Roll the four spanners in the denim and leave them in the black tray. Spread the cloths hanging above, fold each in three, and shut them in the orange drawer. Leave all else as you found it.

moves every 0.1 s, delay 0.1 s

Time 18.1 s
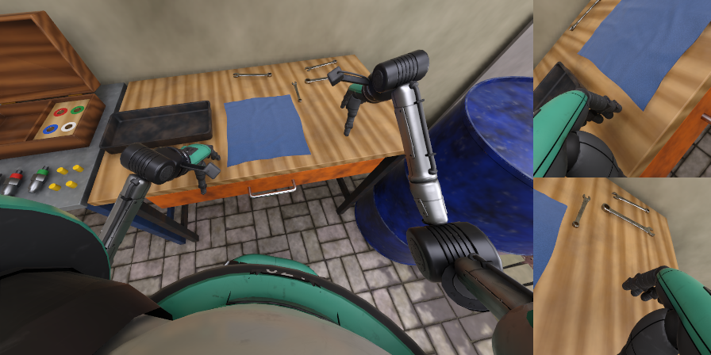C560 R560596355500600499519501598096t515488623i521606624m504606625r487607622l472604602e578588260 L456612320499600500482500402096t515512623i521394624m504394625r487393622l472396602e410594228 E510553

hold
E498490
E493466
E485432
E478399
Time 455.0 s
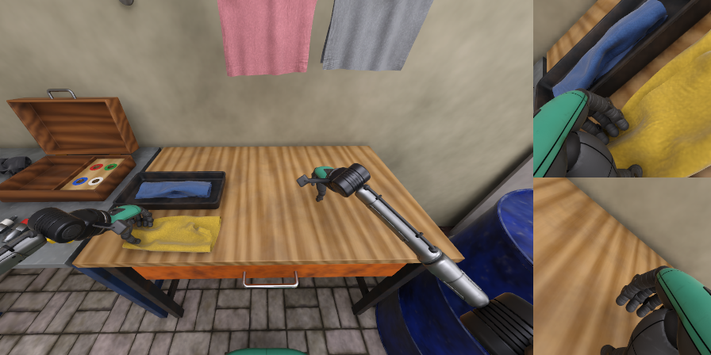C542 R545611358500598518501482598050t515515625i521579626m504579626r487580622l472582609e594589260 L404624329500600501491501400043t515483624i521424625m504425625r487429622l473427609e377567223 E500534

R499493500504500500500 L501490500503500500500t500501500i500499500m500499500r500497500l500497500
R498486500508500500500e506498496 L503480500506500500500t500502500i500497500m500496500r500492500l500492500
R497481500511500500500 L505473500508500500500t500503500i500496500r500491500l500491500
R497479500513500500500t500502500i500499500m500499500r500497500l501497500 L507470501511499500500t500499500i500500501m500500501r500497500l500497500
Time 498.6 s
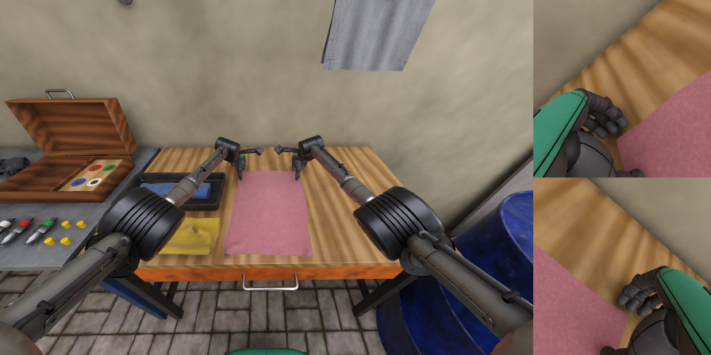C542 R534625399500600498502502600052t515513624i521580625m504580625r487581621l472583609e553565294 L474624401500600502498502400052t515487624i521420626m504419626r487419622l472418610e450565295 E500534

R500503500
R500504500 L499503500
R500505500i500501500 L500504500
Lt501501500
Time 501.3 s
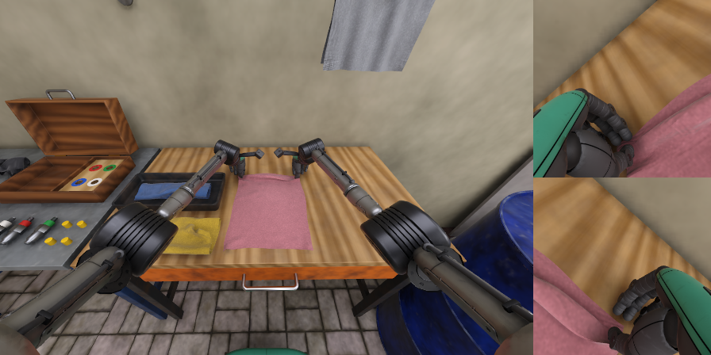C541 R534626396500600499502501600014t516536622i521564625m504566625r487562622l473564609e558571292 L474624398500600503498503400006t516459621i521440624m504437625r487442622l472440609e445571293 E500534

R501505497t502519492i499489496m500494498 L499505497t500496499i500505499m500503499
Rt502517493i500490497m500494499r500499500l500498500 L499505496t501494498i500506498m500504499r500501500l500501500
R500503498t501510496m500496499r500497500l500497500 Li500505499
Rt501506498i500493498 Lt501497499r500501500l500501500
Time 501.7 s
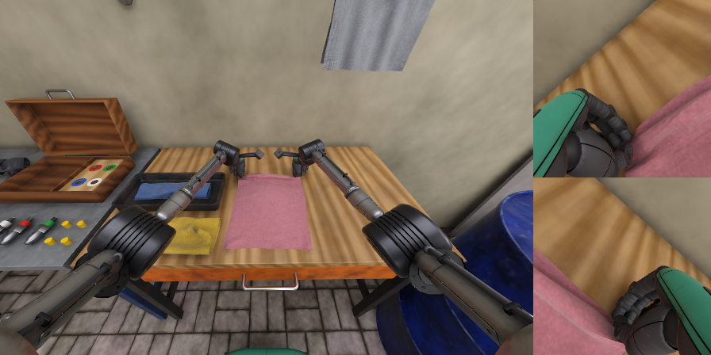C542 R534626395500600499502501600000t516550618i521557623m504558623r487561622l473562609e559572291 L474624397500600503498503400002t515458621i521442624m504439624r487443622l472441609e444573292 E500534

Rt499483506i500503502m500503502r500501500l500502500 Lt501499500i500504499l500501500
R500501501500500500500t499483506 L500501501500500500500t501500501i500503499r500501500l500501500
Ri500504502m500503502 Ll500501500
Rt500493502i500504502 Li500503499m500501500r500501500l500501500
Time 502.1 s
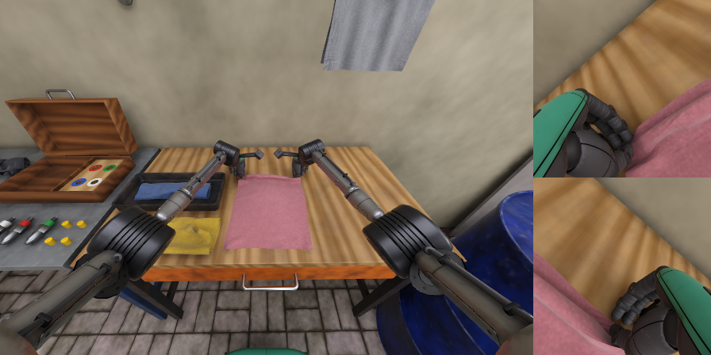C542 R533625395500600499502501600007t515537623i521559625m504560625r487561622l472563609e559572291 L474624397500600503498503400001t516458622i521443624m504441624r487444622l472442609e444573292 E500534

Rt500495501i500503501 Lt500499500m500501500r500501500l500501500
Rt500495501 Li500502500m500501500r500501500l500501500
Rt500496501 L500501500r500501500
Rt500496501i500502500 Lt500502501i500500501m500500501r500501500l500501500
Lt500504502r500501500
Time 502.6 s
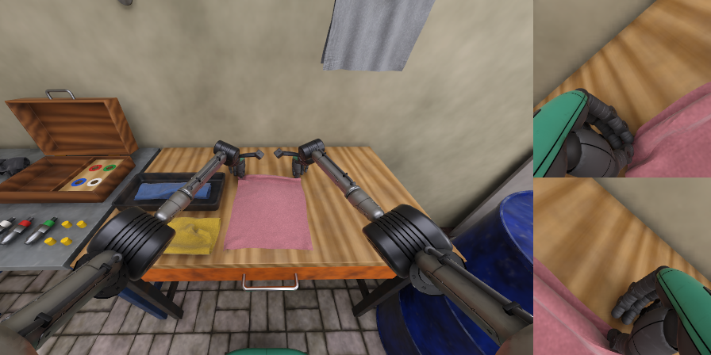C542 R533625395500600499502501600013t515533624i521561626m504561625r487561622l472563609e559572291 L474624397500600503498503400000t516458622i521445624m504442624r487445622l472443609e444573292 E500534

R501503499t500497501 Lr500501500l500501500
Ri500499500 Lt500504501r500502500l500502500
Lm500501500
Lt500504501
R501503499500500500500
R501503499501500500500 L500501500501500500500
R501503499503500500500 L500501500502500500500i500499500m500499500
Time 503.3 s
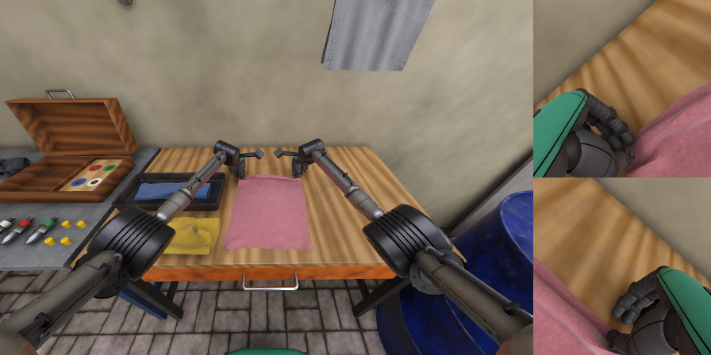C542 R533625395500600499502501600013t515533624i521561626m504561625r487561622l472563609e559572291 L474624397500600503498503400002t515460623i521445625m504443625r487448622l472446609e444573292 E500534

R501503499504500500500 L500501500503500500500t500503501
R501503499505500500500 L500502500504500500500t500503501
R500503500506500500500 L500502500504499500500t500507502i500495501m500497501r500493499l500492500
R500503500506499500500 L499502501504499500500t500508502
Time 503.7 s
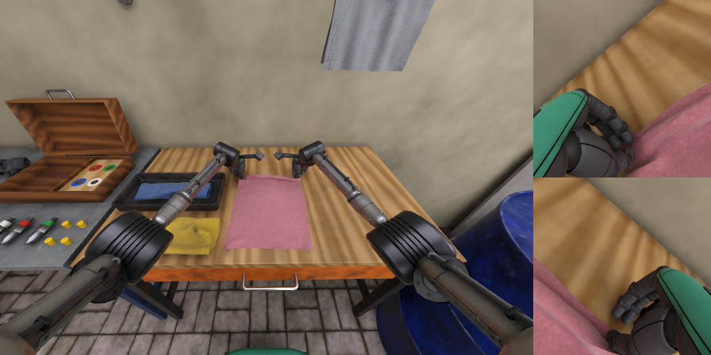C542 R533625395500600505502495600014t515532625i521561626m504561625r487561622l472563609e561575289 L474624397500600507498507400004t515461623i521444625m504442625r487448622l472446609e442575290 E500534

R501504501505499500500 L500502501504500500500t500508501r500492500
R501504502504500500500t501500500 L500502501503500500500t500508501m500499500l500497500
R501503503503500499500t501501500 L500503502503500500500
R501503504503500499500 L499503504t500506501
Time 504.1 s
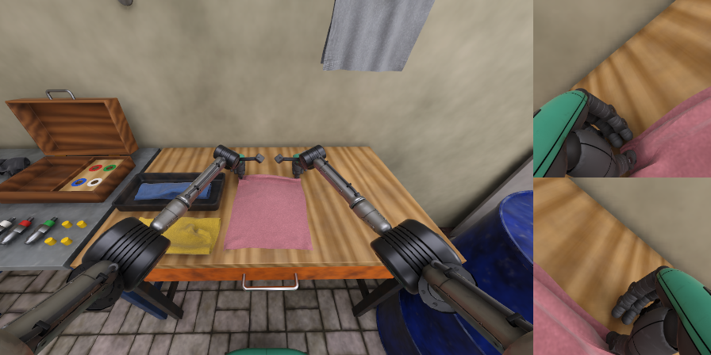C541 R533624396500599512501488599016t515530625i521561626m504561625r487561622l472563609e563578287 L474624398500599513499513401012t515466624i521439626m504439626r487439621l472438609e441577289 E500534

R501503506503500500500t500502500 L499503504502500500500
R500503507 L499503504502500500500t500503501
R500502508502500500500t500501500 L499503505503500501500t500501501
R500502509503500500500 L499502506503500501500t500499501
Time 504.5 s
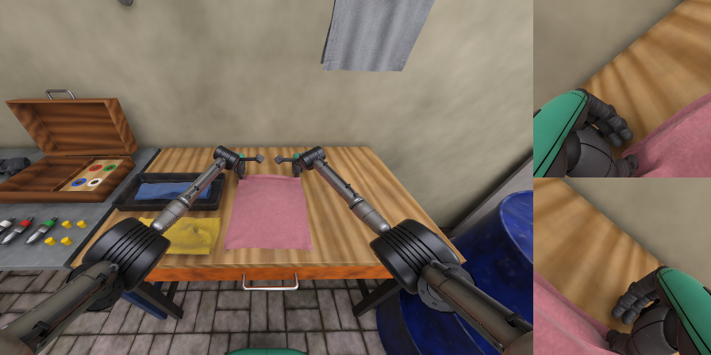C541 R533624398500599516501484599013t515533625i521561626m504561625r487561622l472563609e562578287 L474623399501599516499516401017t515471625i521439626m504439625r487438621l472437609e441577289 E500534

R501501511503500500500 L499502507503500500500
R501501512503500500500 L499502507503500500500t500498500
R501501513503500500500 L499502508503500500500
R500500512503500499500 L500501507t501498499
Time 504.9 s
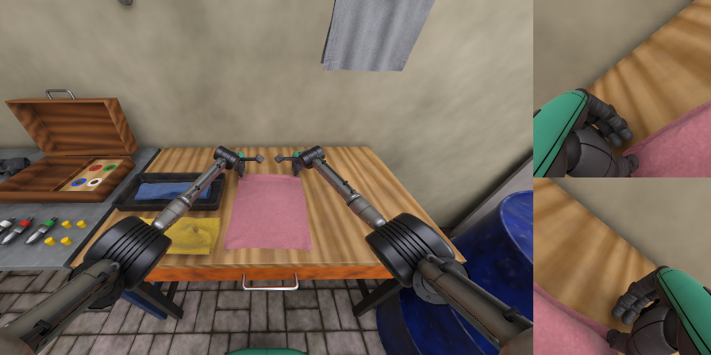C542 R534624402500598520501480598013t515533625i521561626m504561625r487561622l472563609e560575289 L474623402500598520499520402016t515470625i521439626m504439625r487438621l472437609e442577289 E500534

R500500512 L500500507502500500500
R501500510502501500500 L500500506502500500500t501499499
R501500508 L500500505502500500500
R500500505501500500500 L500499503t500499500
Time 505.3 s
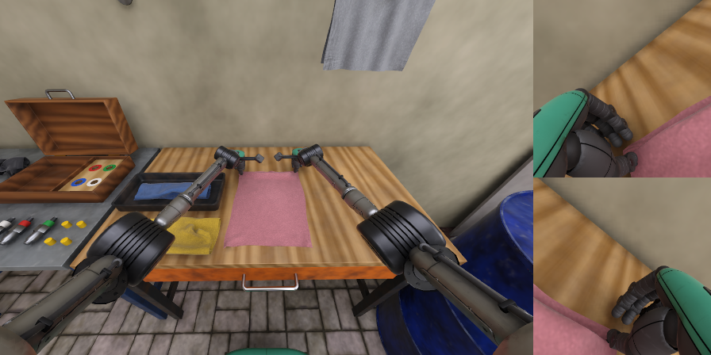C542 R534624407501597522501478597013t515533625i521561626m504561625r487561622l472563609e556570292 L474623404500597522499522403014t515468624i521439626m504439625r487438621l472437609e443575290 E500534

L500499502501500500500
R500500500501500500500
hold
Lt499500500
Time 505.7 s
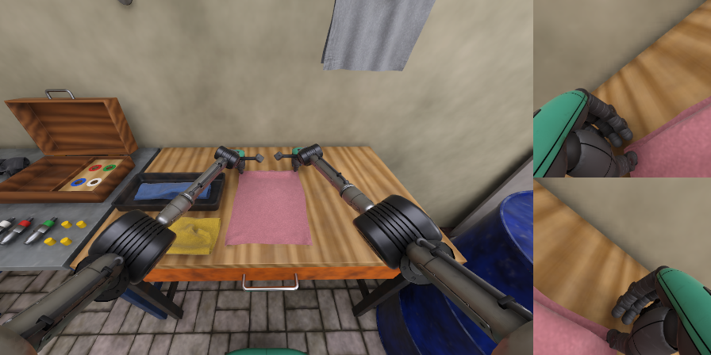C542 R534624408500597523501477597013t515533625i521561626m504561625r487561622l472563609e554569292 L474623406500597524499524403013t516467624i521439626m504439625r487438621l472437609e444574291 E500534

Lt499501500
R500498500t500493499i500505500m500506500r500506500l500506500 L500498499t500506500i500494500m500494500r500494500l500494500
R500494499499500500500t500486499i500511500m500511500r500509500l501510500 L500495499499500500500t500512500i500489500m500489500r500490500l501491500
R500490498498500500500t500485499i500512500m500512500r501510500l501510500 L500491498498500500500t500512500i500488500m500488500r500490500l501490500
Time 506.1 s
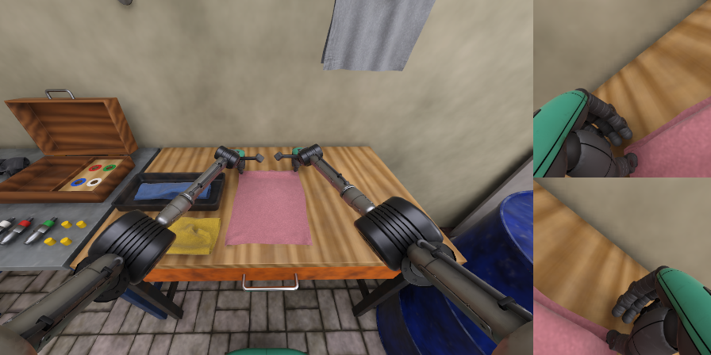C542 R534624408500597524501476597020t515530624i521564626m504564625r487564622l472567609e555569292 L474622405500597524499524403020t515470624i521436626m504436625r487435621l473433610e444574290 E500534

R501488497497500500500t500495500i500505500m500505500r500506500l500504500 L501488497497500500500t500505500i500495500m500495500r500495500l500495500
R500490495496500500500t500499501i500502500m500502500r500504500l499503500 L501490494496500500500t500501500l499498500
R500494492496500500500t500496501i500506500m500506500r500507500l499507500 L501494493496500500500t500505500i500496500m500496500r500494500l499494500
R500498489496500500500t500489500i500512500m500511500r500512500l500512500 L501498491496500500500t500511500i500489500m500489500r500489500l500489500
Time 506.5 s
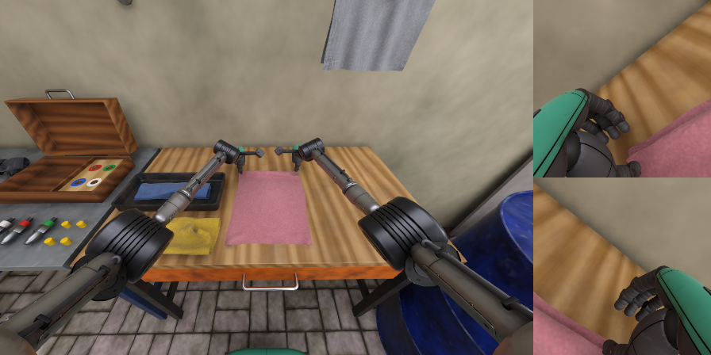C542 R534620406500598519501481598038t515520624i521573626m504573625r487573622l472575610e556569292 L474618403500598519499519402036t515478624i521428626m504428625r487428622l473426610e443574291 E500534

R500499487496500500500t500488500i500512500m500512500r500512500l500512500 L501499489496500500500t500513500i500487500m500487500r500487500l500487500
R499499485496500500500r500508500 L502498488496500500500
R499499483496500500500 L501498487497500500500t500505500l500496499
R499500482496500500500 L501499486497500500500
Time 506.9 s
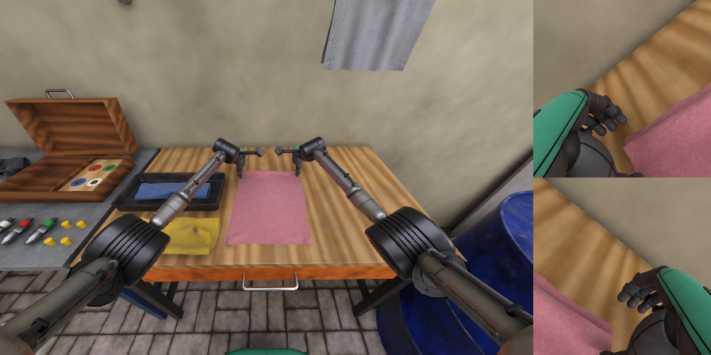C542 R534619400501599514501486599063t515508625i521586626m504586625r487586622l472589609e560573290 L475618399500599514499514401062t515491624i521415626m504415625r487414622l472411609e441576290 E500534

R500500483496500500500 L501500486496500500500
R500499484497500500500l500501500 L502500486496500500500
R500500484497500500500 L502500487497500500500l500498499
R500501484497500500500 L501501487497500500500
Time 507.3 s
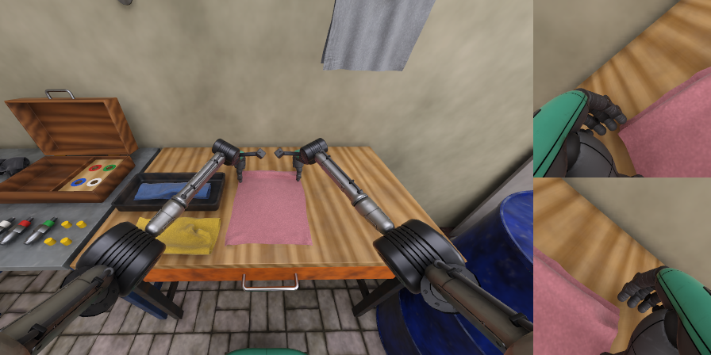C542 R534619393501600509501491600064t515507624i521586626m504586625r487587622l472589609e564578286 L475618393500600509499509400064t515493624i521414626m504414625r487414622l473414610e439579287 E500534

R499502485497499500500 L501502487497500500500l499498499
R500503485497500500500 L501503487497500500500l499496499
R500503485497500501500 L501503487497500500500
R500504485 L501504488l499497499
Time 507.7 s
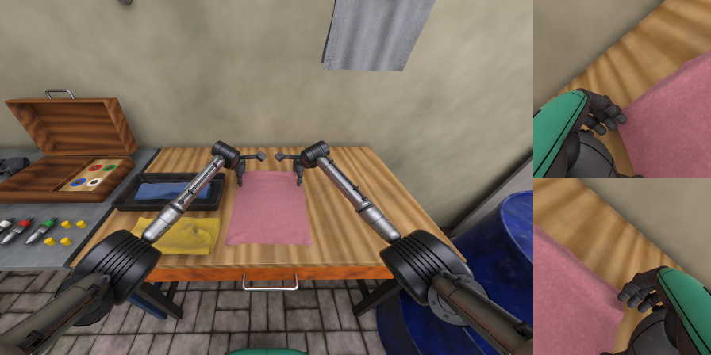C542 R533620387501600505501495600064t515507624i521586626m504586625r487587622l472588609e567581283 L476619387500600505499505400064t515493624i521414626m504414625r487413622l473414610e437582285 E500534

R500504487498500500500 L501503489498500500500l499497499
R500504489498500500500 L501504491498500500500l499498499
R499502491498500500500 L500503493l499498499
R500502494 L500502495499500500500
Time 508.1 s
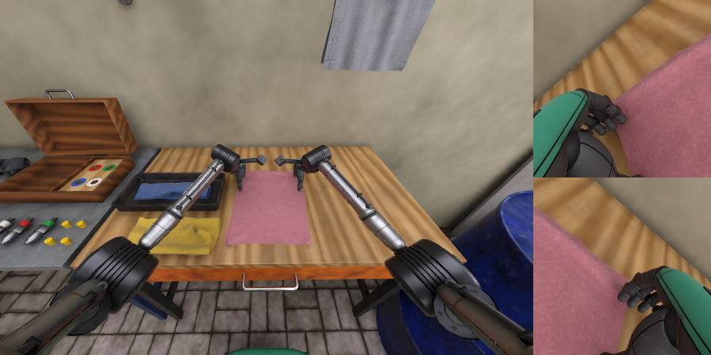C542 R533622381500600503501497600064t515507625i521586626m504586625r487587622l472588609e570584280 L476621383500600503499503400064t515493624i521414626m504414625r487413622l473414610e435584283 E500534

Ll500498499
Ll500498499
hold
Ll499498499
R499500500 L501500500l499497499
R499502500 L501502500
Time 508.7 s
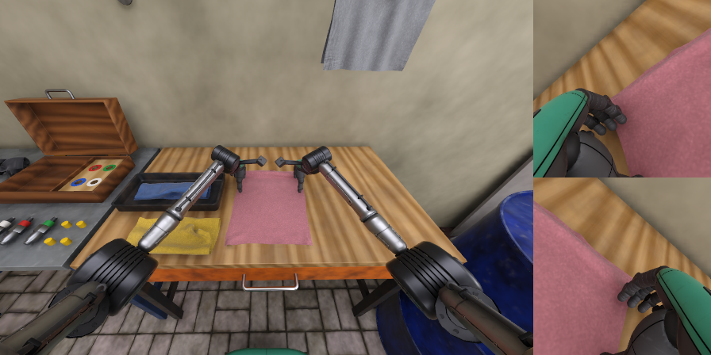C542 R533622380500600502501498600064t515507625i521586626m504586625r487587622l472588609e570585279 L476621382500600502499502400064t515493624i521414626m504414625r487413622l474417611e435585282 E500534

R499503500 L501504500
R499504500 L501504500
R498504500 L501504500500501500500
R498504500 L501504500
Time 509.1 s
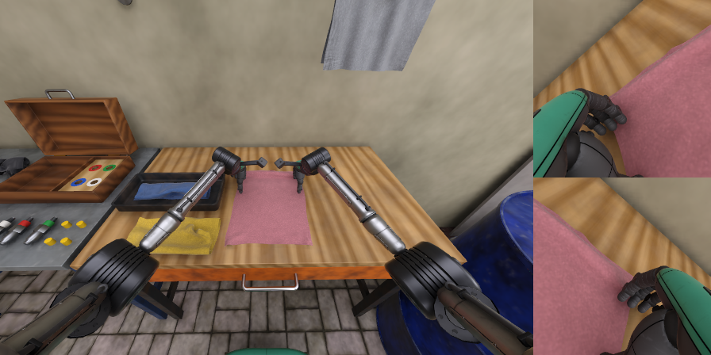C542 R533623380500600502501498600064t515507625i521586626m504586625r487587622l472588609e570585279 L476622382500600502499502400064t515493624i521414626m504414625r487413622l474417611e435585282 E500534

R499503500 L501503500
hold
hold
hold
R500500500499500500500 L500500500
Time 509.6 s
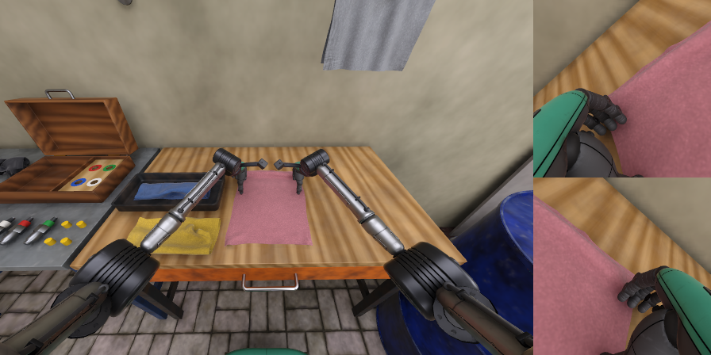C542 R533625381500600502501498600064t515507625i521586626m504586625r487587622l472588609e569585279 L477623382500600502498502400064t515493624i521414626m504414625r487413622l474417611e435585282 E500534

R500502500 L500502500
R500503500 L500503500
R500503499 L500503499
R500504499 L500504500
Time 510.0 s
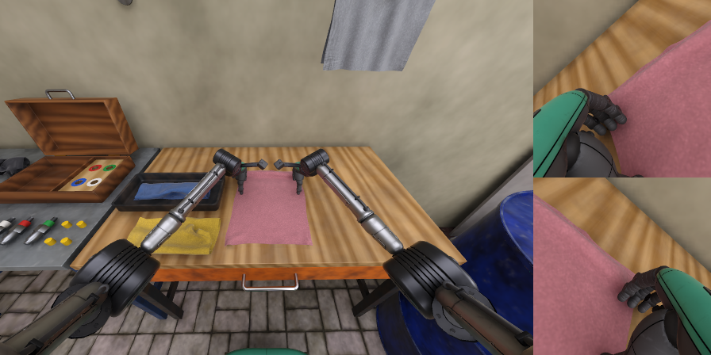C542 R533625381500600501501499600064t515507624i521586626m504586625r487587622l472588609e569585280 L477624383500600502498502400064t515493624i521414626m504414625r487413622l474417611e436585282 E500534

L500504500
R500505500 Lt501500500
hold
Lm501499500
hold
Rt501500500 Lt502500500
hold
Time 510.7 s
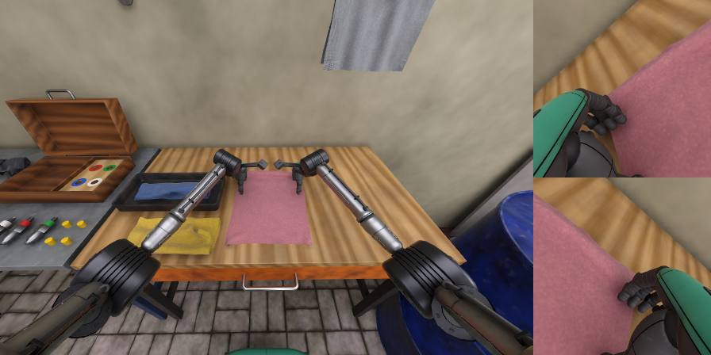C541 R532625381500600501501499600064t514507624i521586626m504586625r487587622l472588609e569585280 L477624383500600502498502400064t514493624i521414626m504413625r487413622l474417611e436585283 E500534

Rt502501500l500502499 Lt502499500i500499500r500501500l499492498
Rt501504500i500499500m500499500r500495500l500496500 Lt501499500i500501500m500501500l500499499
Rt501508500i500497500m500498500r500494500l500495500 L499504499499500500500t501498501i500499500l499495498
R500505499499500500500t501513500i500494500m500496500l500497499 Lt501497501r500503500l499502499
R501505499498500500500t501513500i500494500m500496500r500497500l499500498 L499504499498500500500t501493500i500502500m500502500r500504500l499502500
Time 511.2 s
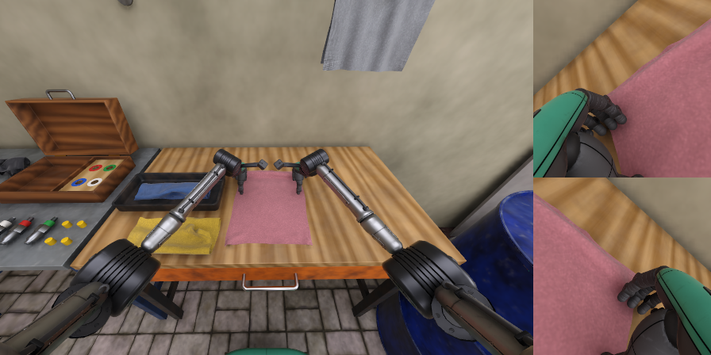C541 R532625381500600501501499600062t514508624i521585626m504585625r488583622l473582611e569585280 L477624383500600502498502400063t514492624i521414626m504414625r487414622l474414610e436585283 E500534

R501505499t501516498i500492499m500494499r500497500l499498498 L500505499t501485499i500507500m500504500
R501505498t501510499m500494500r500495500 L500505499t502475496i500513499m500507499
R501505497t500504499i500496499m500496500r500497500l500497500 L500505497t502470493i499518498m500511499r500504500l500503500
R501504497t500497501i500499501l500499500 L499504496t501481495m500510499r500507500l500507500
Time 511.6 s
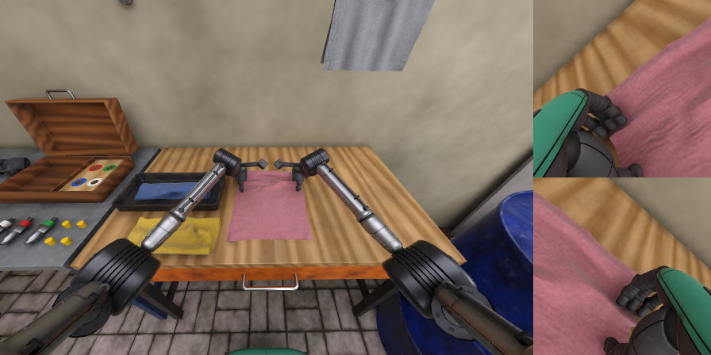C542 R532625380500600500501500600039t515524623i521577625m504579624r488578622l472580609e569585280 L477624382500600501498501400044t516477624i521419625m504417625r487418622l473416610e436585283 E500534

R500505497t500491501i500502501m500500501r500502500l500501500 L499504496t499518503i500497500m499501501r500502500l500502500
R500505496t500492501i500500501m500498501r500500499l501500500 L499504497t498521506i501494502m499500502r500503500l500503500
R501505496t500494501r500499500 L499504497t499519504i501492502m499498502r500501500l500500499
R501506496i500499500m500499501r500499500 Lt500506501i501497501m500501501r500502500l500502500
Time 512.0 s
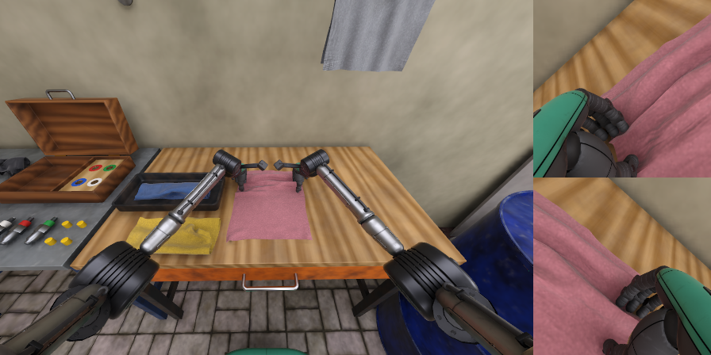C541 R532625380500600500501500600043t515520624i521577626m504578625r488578622l472579609e569586279 L477624381500600501498501400036t515476624i521426625m504424625r487423622l473421610e435586282 E500534

R501506497t500499500i500498499r500497500l500497500 L499505498t500504500m500501501l500501500
R501506497t500507499i500495499m500498499r500494500l500494500 L499505497t500501500
R501506496t501516498i500491499m500495499r500495500 L499505496t500498500i500502500m500501500r500505500l500505500
R500505496t502525494i500487498m500493499 Lt500491499i499506499m500503499r500506500l500506500
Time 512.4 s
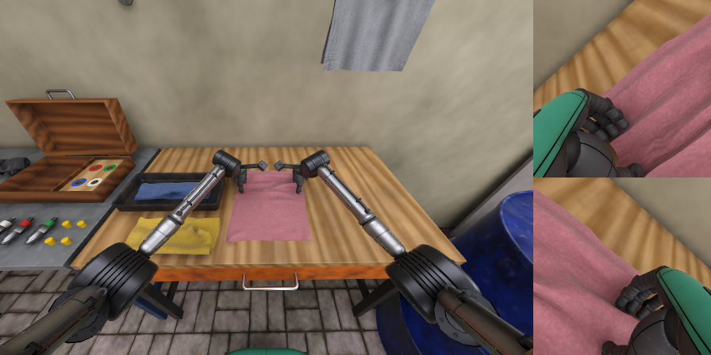C541 R532625379500600500501500600042t515519624i521575625m504577625r488574621l473576609e570586279 L477624380500600501498501400042t515481624i521423626m504424626r487424622l473423609e435586281 E500534

R501505498t502524493i500487497m500492499r500497500l500497500 L500505497t501485497i499509498m500504499
Rt501511497i500492498m500494499r500495500l500495500 Lt501483496i500510498m500505499r500503500
R501504499t498479505i500510502m500502502r500502500l500502500 Lt501490498r500502500l500502500
R500500500500500500500t497473507i500514503m500506503 L500500500500500500500t500499500i500502500r500503500l500503500
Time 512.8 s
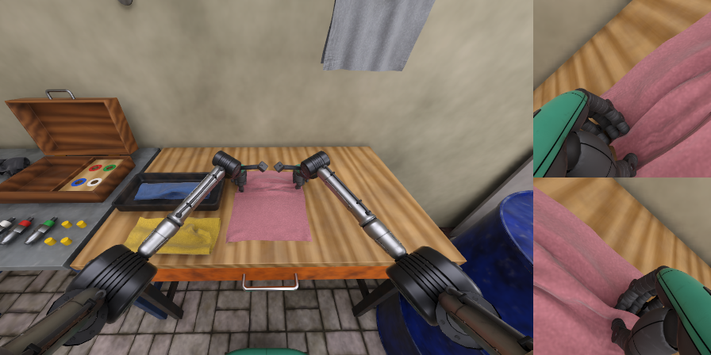C542 R532626378500600500501500600005t517545618i521561623m504568623r488569621l473571609e570587278 L477624379500600501498501400022t516467622i521431624m504428624r487430622l473428609e434587281 E500534

Rt498480504i500514503 Lt500502501i500501500m500502500r500503500l500504500
Rt499490501i500508501m500505502r500502500 Lt500501501i500502501r500503500
Rt500495500i500499500 Li500502500m500502500l500502500
Lt500498500i500502500m500502501r500502500l500502500
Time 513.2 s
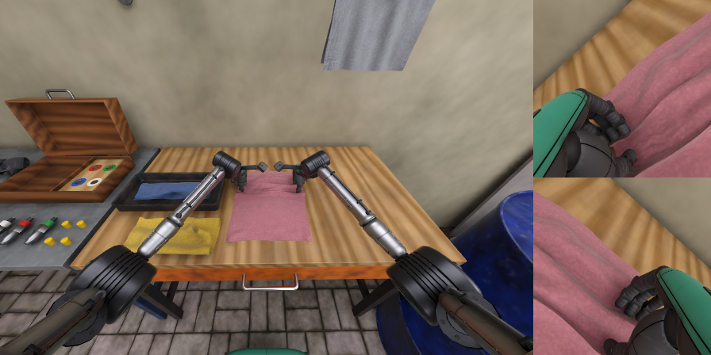C542 R532625378500600500501500600038t515521624i521576626m504572626r488572622l473574609e570586278 L477624379500600501498501400017t516465622i521434624m504431624r487434622l473432609e434587280 E500534

Ri500497500 Lt499511502i500495501m500499501r500495500l500495500
Lt499514502i500490501m500495501r500492500l500492500
Rt501500501 Lm500494501
Lt500507501i500494501m500495501
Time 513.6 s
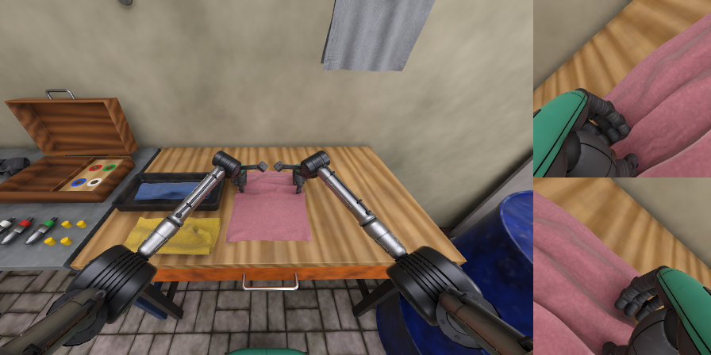C542 R532625378500600500501500600040t515518624i521573626m504573626r488573622l473574609e570587278 L477624379500600501498501400027t515473624i521431625m504431625r487430622l473429610e434587281 E500534

Rt501501500 Lm500496501
Rt501501500m500502500 Lt500503500
Rt501502500
Lt500502500m500499500
Rt500502500m500501500 Lt500501500i500500499
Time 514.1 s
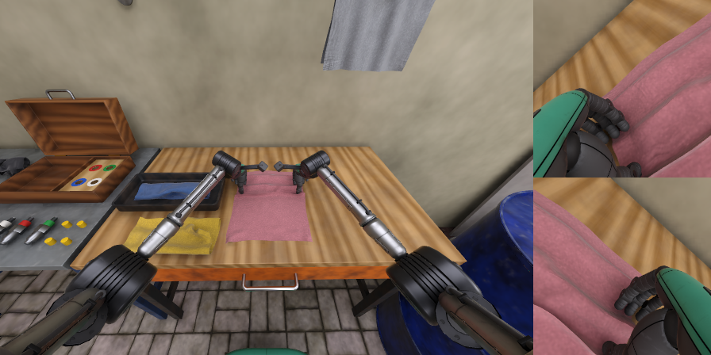C541 R532625378500600500501500600039t515519625i521573626m504574626r488573622l473574609e570586278 L477624379500600501498501400039t515480624i521426626m504426625r487427622l473426609e434587281 E500534

Rt500502500m499500500 L500503501t500499500
R501504500t500503499 Li500501500
Rm500499500 L500503500t500498500m500500501
R501504501 Li500502500
L500504500
R501504500m500499500
Lt500499500m500501500
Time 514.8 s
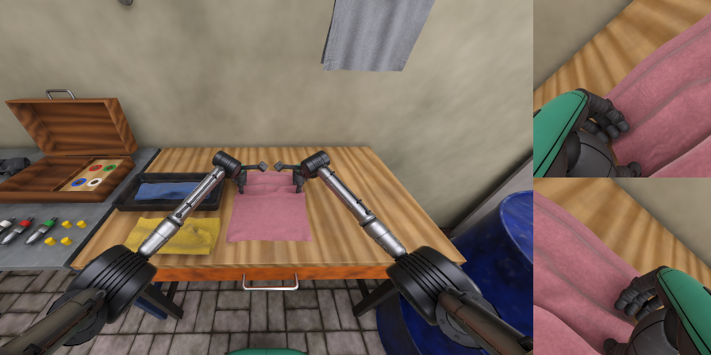C541 R532625378500600500501500600035t515522624i521572626m504573625r488573622l473574609e570586278 L477624379500600501498501400037t515479624i521428625m504427626r487427622l473426609e434587281 E500534

Ri500500499
hold
Ri500499499m500499500r500499500l500499500 Lt500498500m500501500r500501500
Rt500504500i500497500m500495500r500495500l500496500 Lt500495500i500504500m500505500r500505500l500504500
R500505500
Rm500495500r500495500l500496500 Lt500495500i500504500m500505500r500505500l500504500
Rt500503500i500497500m500495500r500495500l500495500 L500503501t500495500i500504500m500505500r500505500l500505500
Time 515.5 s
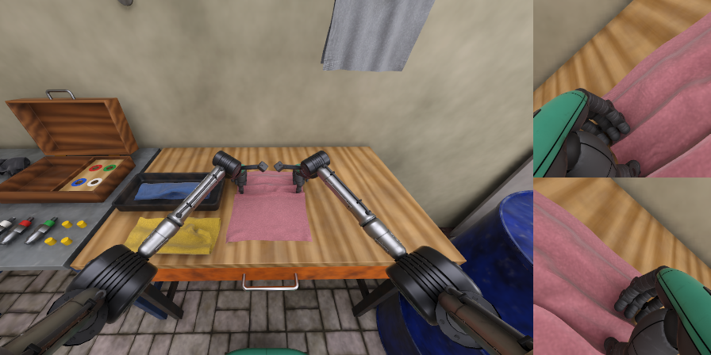C541 R532625378500600500501500600031t515524624i521570625m504569625r488569622l473571609e570587278 L477624379500600501498501400030t515476624i521431625m504431625r487431622l473429609e434587281 E500534

R501504500t500503500m500495500r500495500l500495500 Li500504500m500505500r500505500l500505500
Rt501504500i500497500m500495500r500495500l500495500 Lt501495500i500504500m500505500r500505500l500505500
Ri500497500m500495500r500495500l500495500 Lt501495500i500504500m500505500r500505500l500506500
R501505500t500504500m500495500r500495500l500495500 L500504500t501495500i500504500m500505500r500505500l500506500
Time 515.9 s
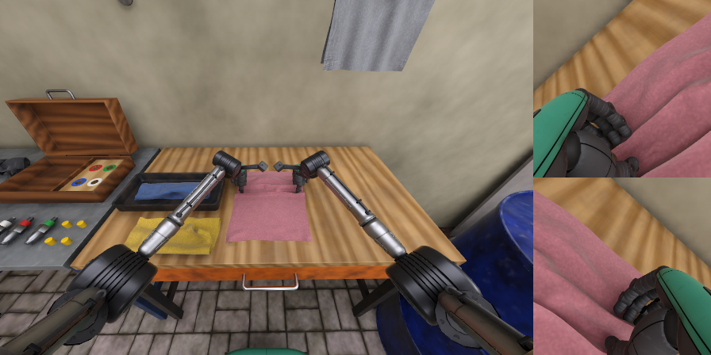C541 R532625378500600500501500600024t515525624i521566625m504563625r488563622l473565609e570586278 L477624379500600501498501400021t514472625i521436625m504437625r487437622l473434609e434587281 E500534

Rt500504500i500497500m500495500r500495500l500495500 Lt500495500i500504500m500505500r500505500l500506500
Rt500505500i500497500m500495500r500495500l500495500 Lt500494500i500504500m500505500r500505500l500506500
Rt500505500m500495500r500495500l500495500 L499504501t500494500i500504500m500505500r500505500l500506500
R501505501t500505500i500497500m500495500r500495500l500494500 Lt500493499i500505500m500505500r500506500l500506500
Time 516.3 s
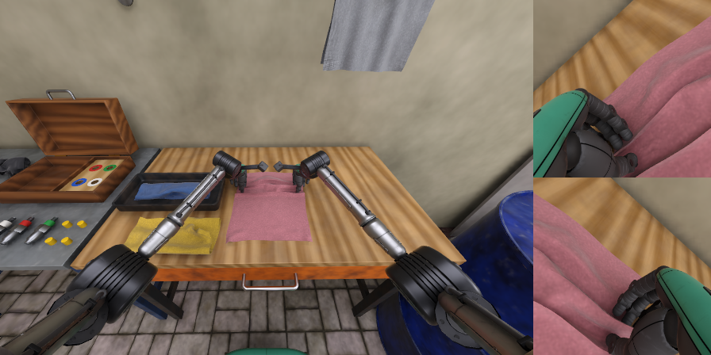C541 R532625378500600500501500600016t515528624i521563625m504556625r488557622l472559609e570587279 L477624379500600501498501400011t515468625i521441625m504443625r487444622l473442610e435587281 E500534

Rt501506500i500497501m500495500r500495500l500494500 Lt501493499i500505500m500505500r500506500l500506500
Rt501506500i500497501m500495500r500495500l500494500 L500503501t500493500i500505500m500505500r500506500l500505500
Rt500506500i500495500m500495500r500495500 Lt500493500i500506500m500506500
R501504500t500506500i500494500 L500504500t500498499i500507499
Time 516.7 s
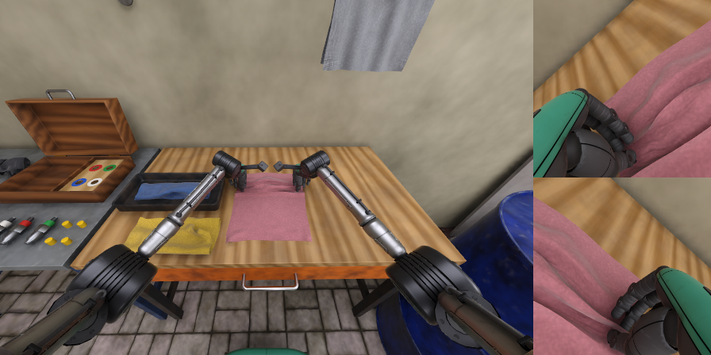C541 R532625378500600500501500600006t515534625i521559626m504550625r487550622l472551610e570586279 L477624380500600501498501400003t515464625i521445626m504448626r487451622l472450610e434587281 E500534

Rt500507500i500494500 Lt501495498i500507498m500503498
Rt500502499i500494499 Lt502478492i499510496m501506496
Ri500493499 Lt504465486i498514493m501509495
Lt505459481i498518491m501511494
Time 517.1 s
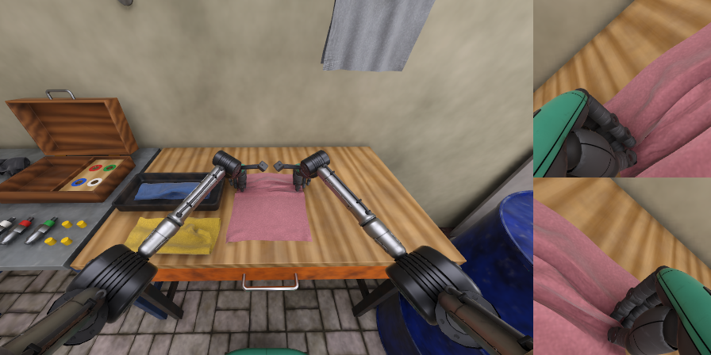C541 R532625378500600500501500600001t514535626i521553626m503549626r487547622l472549609e570586279 L477624380500600501498501400000t514464625i521449626m504450626r487453622l472451610e435587281 E500534

Rt501506498i500498499 L499504500
Rt502519494i499494497m501495497 Li501520491
R501505500t504531488i498488494m501492496 L499503500
Rt505537483i498483492m501490495
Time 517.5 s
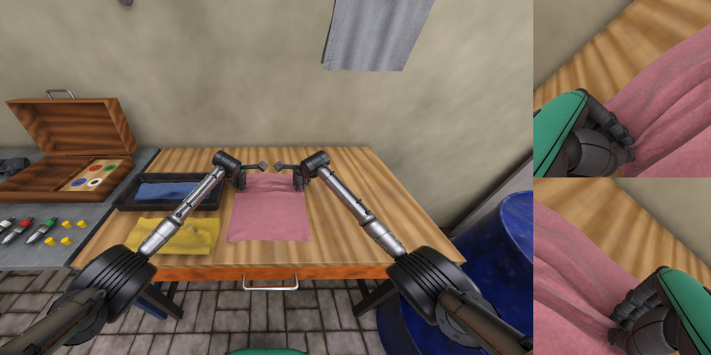C541 R532625378500600500501500600000t515535625i521550625m504549626r487547622l472549609e570586278 L477624379500600501498501400000t514461625i520447626m501450626r487453622l472451610e434587281 E500534

R502505500
hold
Rm503489494 L500504500
hold
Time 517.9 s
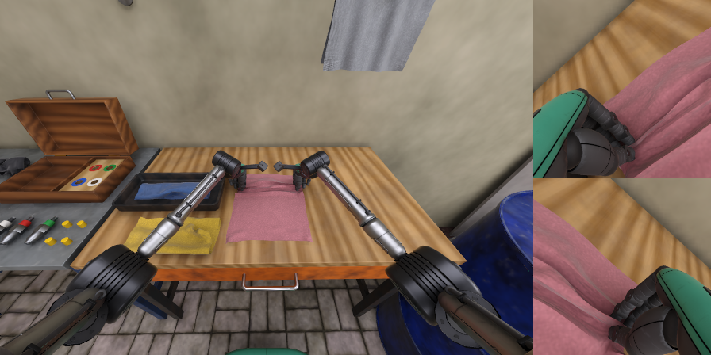C541 R532625378500600500501500600000t515538625i521551626m502549626r487547622l472549609e570587278 L477624379500600501498501400000t514461625i520447626m501450626r487453622l472451610e434587281 E500534

hold
hold
R501502499 L500501500
R501498499500500500500 L499497500500500500500
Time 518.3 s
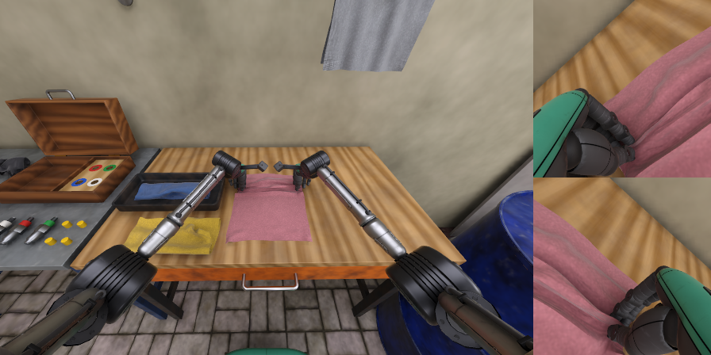C541 R532625378500600500501500600000t516538625i522551626m507549626r487547622l472549609e570587278 L477624379500600501498501400000t514461625i520447626m501450626r487453622l472451610e434587281 E500534

R501493498501500500500 L499493499501500500500
R502488497502501500500 L498488498i499522490
R502485495503501500500 L498485496502499500500
R501484494503500500500 L499483494503499500500
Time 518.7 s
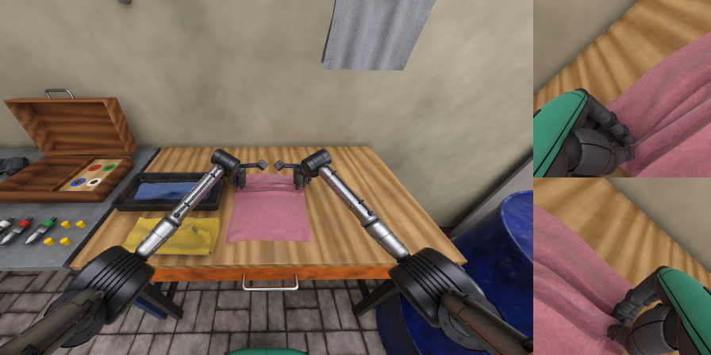C542 R532622377500600502501498600000t517538625i522551626m508549626r487547622l472549609e571587277 L477621378500600502498502400000t514459625i520446626m501450626r487453622l472451610e433587280 E500534

R501485492503500500500 L499485492503500500500
R502485491503500500500 L499486492503500500500
R502486490503500500500 L498487490504500501500
R501487489504500500500 L498486489504500501500
